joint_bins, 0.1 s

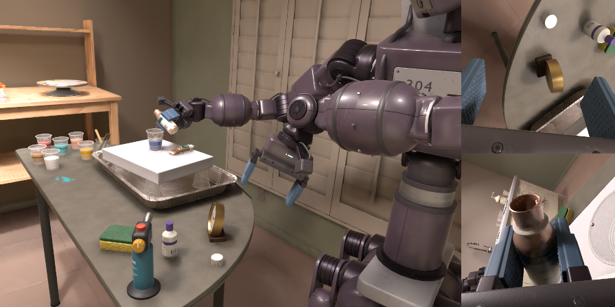R joints -23 47 46 88 -36 47 -29, 381 -729 958, 98 17 -7, 4 -55 -83, 32. L joints 100 16 -82 94 -116 68 139, 538 -215 930, 26 -29 -92, 52 -76 39, 94. Torso joints 187. Camera 1125 151 1222, -74 -60 -31, -64 77 5

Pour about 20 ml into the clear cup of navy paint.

129 127 130 127 125 130 119 60 128 128 128 128 128 128 128 255 128
